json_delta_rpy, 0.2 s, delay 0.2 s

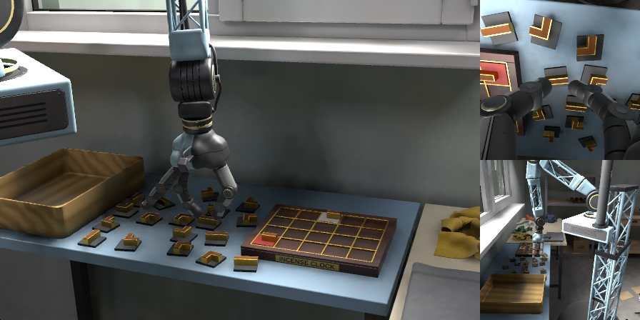R 488 116 90, 6 2 -100, -64 77 -2, 22, tips 0 -24 176, 30 124 157, 0 22 178, -30 124 157. Camera -61 -992 624, 47 82 -33, 86 -51 -3

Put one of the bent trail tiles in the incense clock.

{"arm": {"position": {"x": -13.9, "y": 3.5, "z": -6.9}, "rotation": {"roll": -0.6, "pitch": 1.0, "yaw": -8.3}, "grip": 0.21}}
